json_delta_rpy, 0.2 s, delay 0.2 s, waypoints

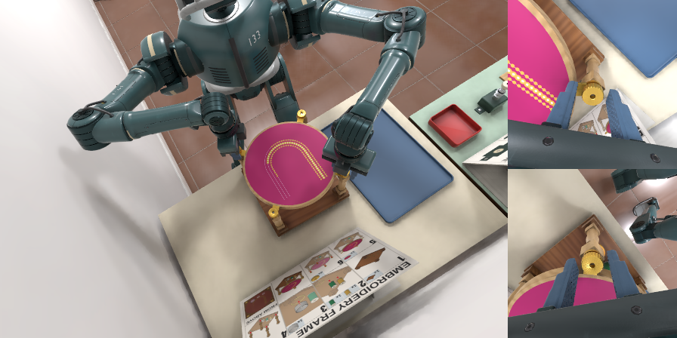R 351 -86 203, 0 0 -100, -98 22 0, 37. L 517 170 203, 1 -1 -100, 71 70 0, 37. Base. Camera 785 -4 982, -42 -6 -91, 27 95 -18

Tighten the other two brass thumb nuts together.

{"right": {"position": {"x": -0.3, "y": -0.1, "z": -0.6}, "rotation": {"roll": 0.0, "pitch": 0.0, "yaw": 51.4}}, "left": {"position": {"x": 0.6, "y": -0.1, "z": -0.1}, "rotation": {"roll": -0.1, "pitch": 0.2, "yaw": 52.2}}, "base": {"forward": -0.2, "left": 0.5, "turn_left": 0.1}}
